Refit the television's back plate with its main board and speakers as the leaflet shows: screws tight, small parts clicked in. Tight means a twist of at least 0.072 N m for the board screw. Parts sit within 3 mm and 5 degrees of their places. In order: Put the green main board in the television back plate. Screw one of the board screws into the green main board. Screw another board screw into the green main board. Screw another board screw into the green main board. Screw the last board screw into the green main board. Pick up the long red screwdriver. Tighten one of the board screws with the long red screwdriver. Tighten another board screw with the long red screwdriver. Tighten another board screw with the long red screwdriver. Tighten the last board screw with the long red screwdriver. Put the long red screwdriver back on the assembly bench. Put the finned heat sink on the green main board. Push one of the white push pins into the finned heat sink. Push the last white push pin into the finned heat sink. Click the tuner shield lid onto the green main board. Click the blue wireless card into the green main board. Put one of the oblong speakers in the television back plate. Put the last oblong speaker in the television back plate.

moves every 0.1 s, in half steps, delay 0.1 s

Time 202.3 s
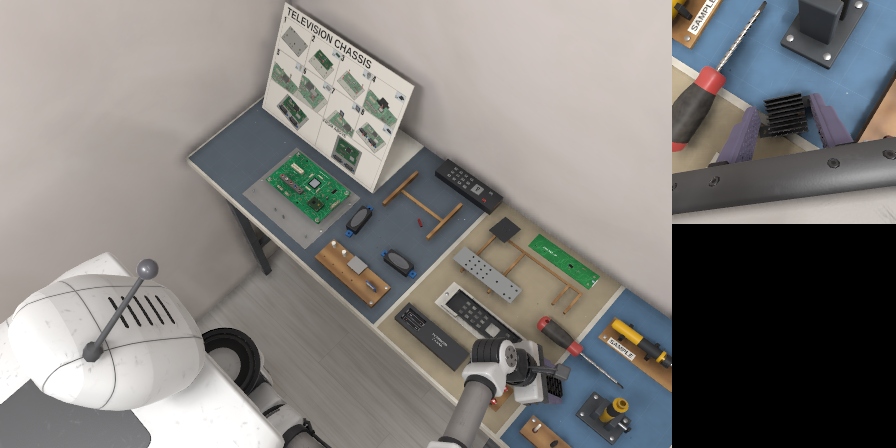C560 R576816332561580497495500400049e493740264

R500500500500500500490
R500500500500500500490
R500500500500500500490
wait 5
R488478511500498500500
R475456524500496500500
R456442548500492500500e496456507
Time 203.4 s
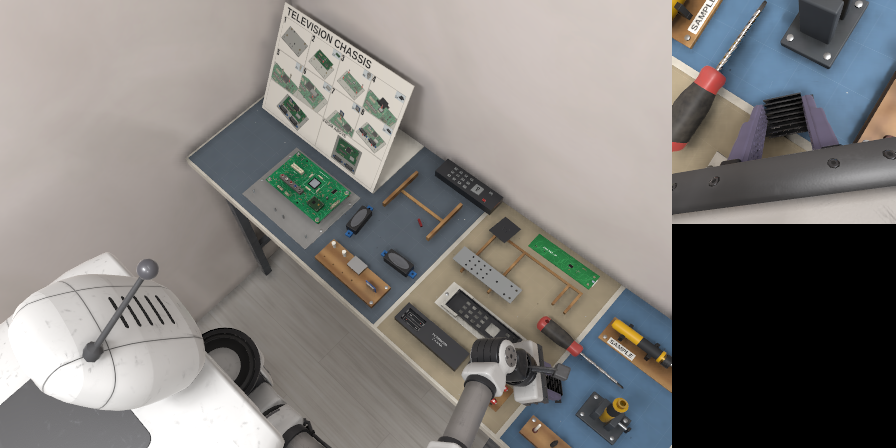C560 R576815332560580497495500400039e492740264

R440444564500490500500e500456514
R430452576500490500500e506460520
R425462580500490500500e511478524
R423470584500488500500e520508520
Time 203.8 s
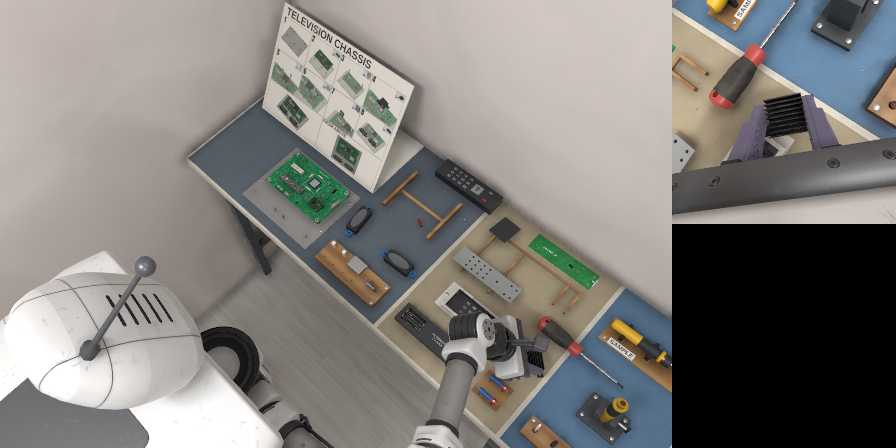C560 R565804344561579500501500400039e492731266

R419476586500486500500e525516523
R419482586500486500500
R419484586500486500500
R418488588502484501500
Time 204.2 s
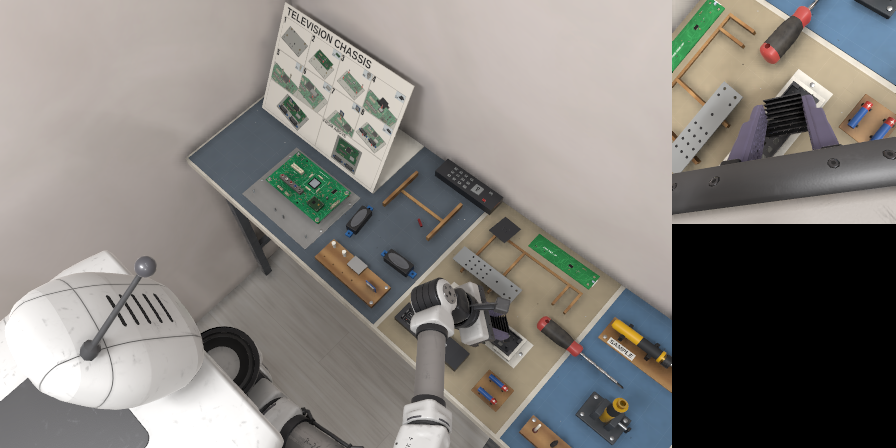C560 R551799358561579505509500400039e497732271

R418490588502482501500
R418492588500480500500e532488565
R416494587500480500500e532486573
R416496587500480500500
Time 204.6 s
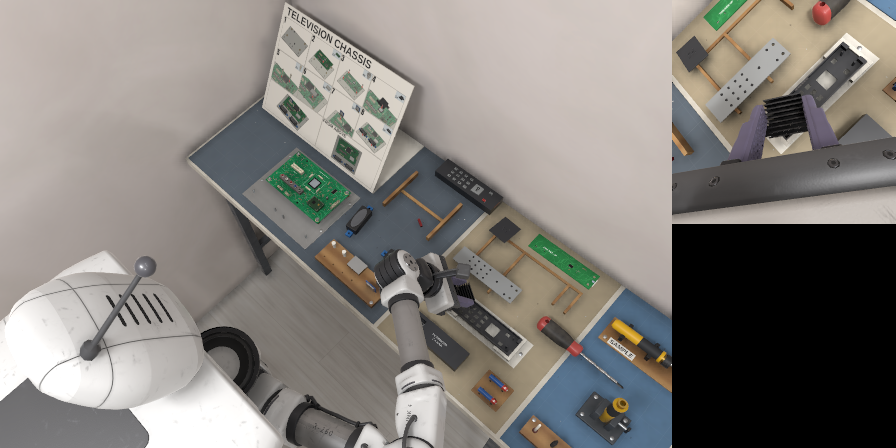C560 R533797378560579513522500402039e503730282

R416498587500480500500
R418500588500480500500
R417500589501480503500
R415500588501478503500
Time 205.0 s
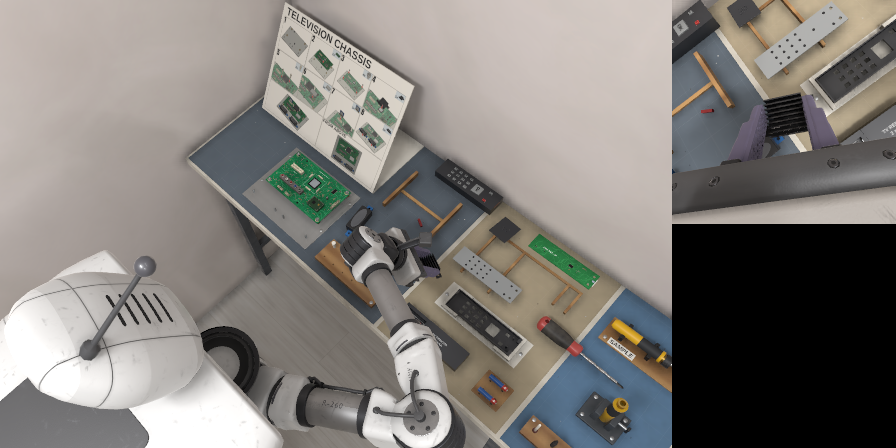C560 R517796395558579521535499406039e509729299

R416500587500478500500e513496603
R416502587500480500500e507496609
R418502588500482500500
R416504587502482501500
